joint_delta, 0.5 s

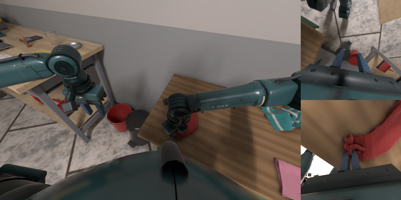R joints 88 21 -111 114 -106 78 52, 362 -63 821, 10 -11 -99, 69 -71 15, 7. L joints 87 69 -83 132 92 -94 65, 331 253 948, 0 0 -100, -3 100 0, 40. Torso joints 367. Base. Camera 107 12 1294, 67 10 -73, 15 -99 0

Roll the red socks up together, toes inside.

R498510500494507494482493 L500499500499501499500500 B500500500
